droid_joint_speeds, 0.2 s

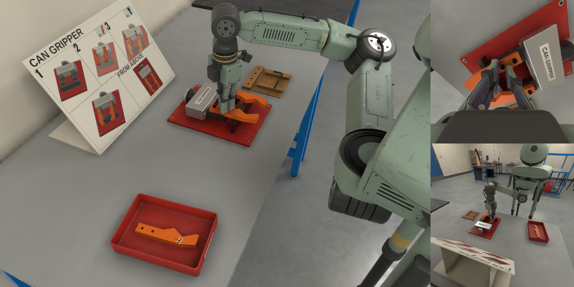R joints 72 105 -74 108 110 -100 -35, 657 -120 82, 0 1 -100, 96 -28 0, 14. Torso joints 590. Base. Camera 185 507 712, 44 -55 -71, -79 -62 -2

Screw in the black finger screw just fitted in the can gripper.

[-0.03, -0.02, -0.02, -0.04, -0.02, -0.01, -2.06, 0.88, 0.005, 0.000, 0.000, 0.00]
